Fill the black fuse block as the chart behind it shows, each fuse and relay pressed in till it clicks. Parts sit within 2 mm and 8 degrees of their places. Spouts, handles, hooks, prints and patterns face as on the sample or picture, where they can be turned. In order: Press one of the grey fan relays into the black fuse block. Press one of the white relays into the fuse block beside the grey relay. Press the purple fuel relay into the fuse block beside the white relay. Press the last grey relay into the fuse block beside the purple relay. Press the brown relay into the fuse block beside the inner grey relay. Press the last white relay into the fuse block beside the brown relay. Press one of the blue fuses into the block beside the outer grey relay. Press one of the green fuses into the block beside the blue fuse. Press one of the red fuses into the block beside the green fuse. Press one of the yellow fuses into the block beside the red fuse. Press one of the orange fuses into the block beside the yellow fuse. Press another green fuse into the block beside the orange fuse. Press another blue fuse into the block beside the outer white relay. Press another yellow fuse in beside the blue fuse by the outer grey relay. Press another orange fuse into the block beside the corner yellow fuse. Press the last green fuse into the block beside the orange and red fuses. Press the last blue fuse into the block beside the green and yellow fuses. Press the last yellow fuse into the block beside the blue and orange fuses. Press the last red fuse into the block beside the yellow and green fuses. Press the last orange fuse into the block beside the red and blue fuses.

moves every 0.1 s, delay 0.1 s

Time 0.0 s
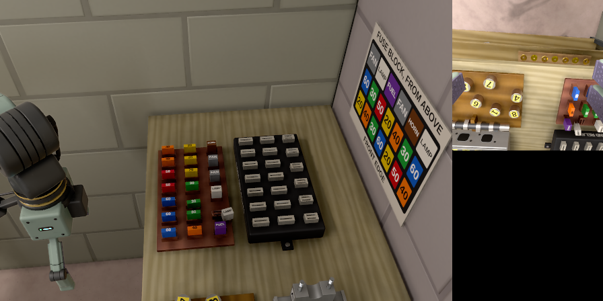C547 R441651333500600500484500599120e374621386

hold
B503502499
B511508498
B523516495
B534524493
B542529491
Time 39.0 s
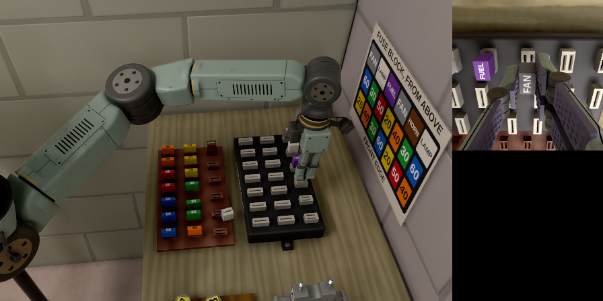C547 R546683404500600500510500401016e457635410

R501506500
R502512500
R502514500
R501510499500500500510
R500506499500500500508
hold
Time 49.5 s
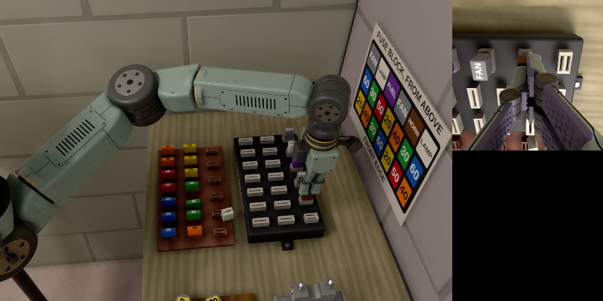C547 R547684391500600501511501401000e459635407

hold
hold
R501510499
R500501499
R495488497499501500500
R486477496500500500532
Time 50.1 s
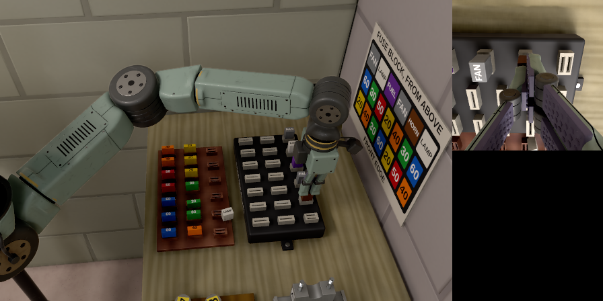C547 R547684391499600500511500401000e459634407

R470478494501498500500
R457490492502495500500
R451499491502494501500e462491522
R449502490502494501500
R450506490502494501500
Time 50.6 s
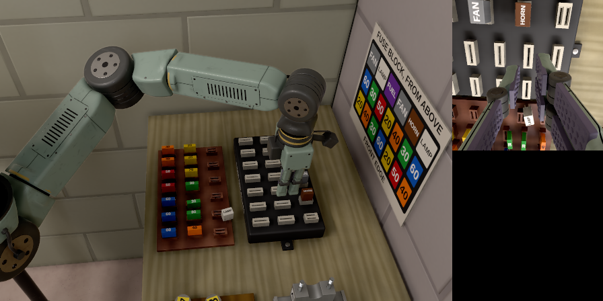C547 R526677386500600504518504402030e442627416

R451510491503493501500e469506518
R456514492503493502500e475513517
R464517493502494502500
R475517495502494501500
R485515497502494501500
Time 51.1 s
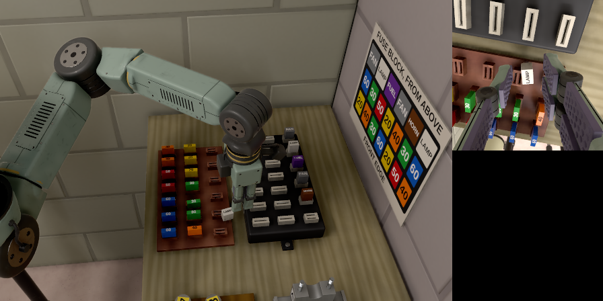C547 R506683383498600509528509404032e428629423

R493512499502496501500
R497508499
R499503500
R500501500
hold
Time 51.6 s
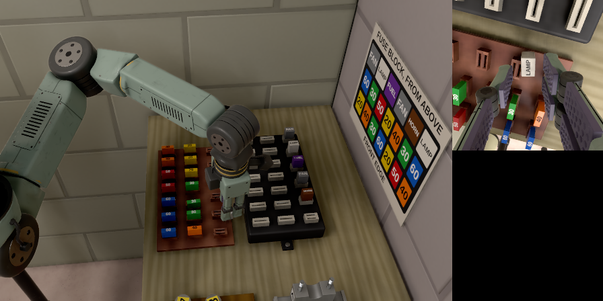C547 R503688382497599511532511406032e428629424

hold
R500507501499500501500
R500514501
R500518502
R500517501500500500476
R499512501
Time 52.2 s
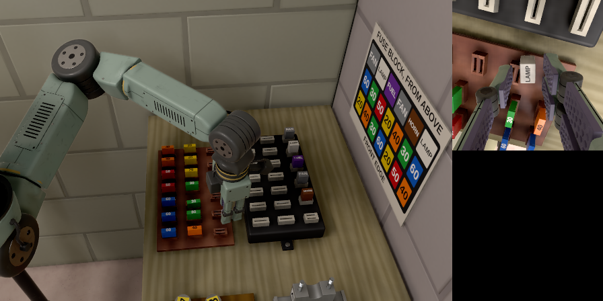C547 R503693383496599510532511406032e428632425

R500506501
hold
hold
R500500500
hold
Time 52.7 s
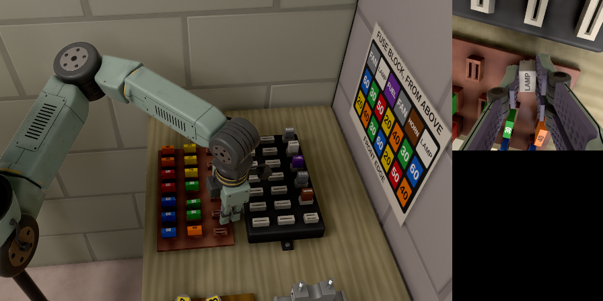C547 R503696383496599510532511406016e428633425

hold
R500499500
R500495499
R500491499
R501489499
R501490499
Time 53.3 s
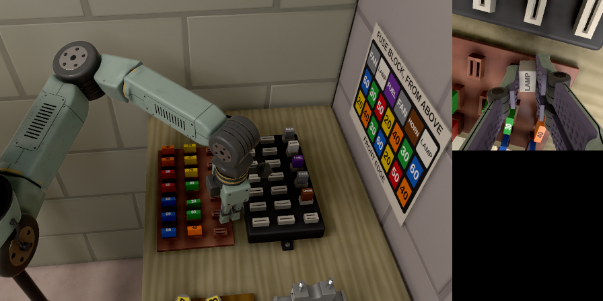C547 R503693383496599510532511406016e428632424

R500495499
hold
hold
R502492500
R507483500
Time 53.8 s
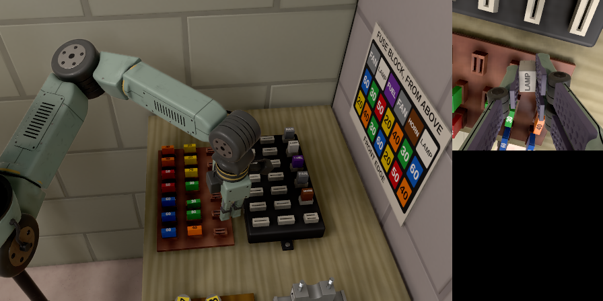C547 R503691383496599510532511406016e428631424

R519479499499502499500
R530480498498505499500
R542484497497506500500
R549490496497506499500
R553496496498506499500
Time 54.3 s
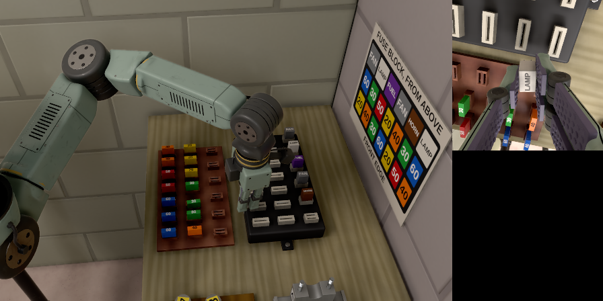C547 R518681382497600507526507404016e442630418

R553499497498506498500
R548501497497506498500
R543502498497507498500
R533503498498507498500
R525503498498506498500
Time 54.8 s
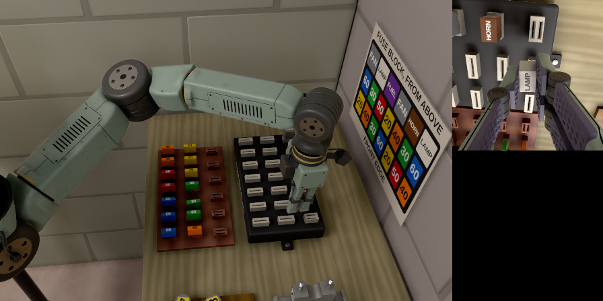C547 R543681380499600501515501401016e460634407

R514503500499503499500
R508502501
hold
hold
hold
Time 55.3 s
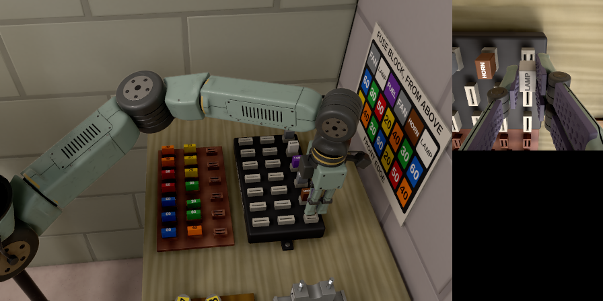C547 R548682379499600500511500401016e463635404

R500506500
R500513499
R500514500
R500510500500500500510
R500506500500500500508
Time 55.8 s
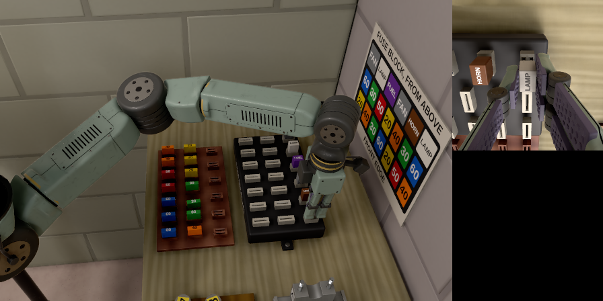C547 R548686379500600500511500401016e463637405

hold
hold
R500500500
hold
hold
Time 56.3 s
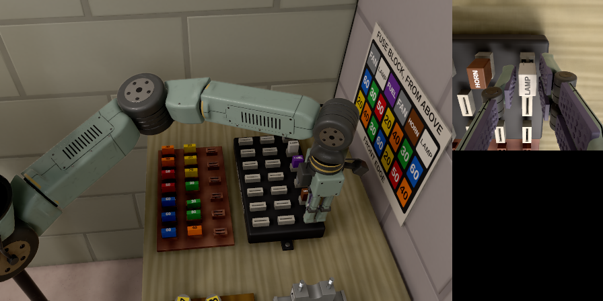C547 R548687379500600500511500401024e463638405

hold
R500487500
R500477500500500500476
R500481498
R500494496
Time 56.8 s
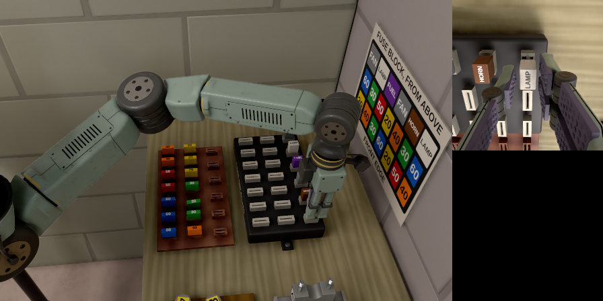C547 R548681379500600500511500401023e463635404

R501502497
R500504499
R500506500
R500507500
R500511500
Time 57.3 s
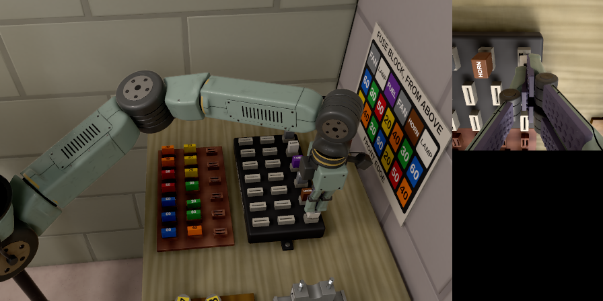C547 R548681378500600500511500401000e463635404

R501516500
R501518500
R502520499
R502521499
R502522499
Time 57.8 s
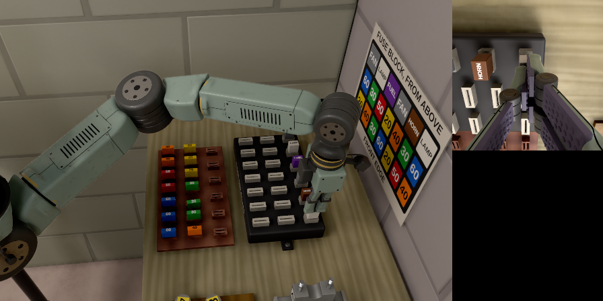C547 R548684379500600501511501401000e463636404

R502502500500500500500
hold
hold
hold
hold
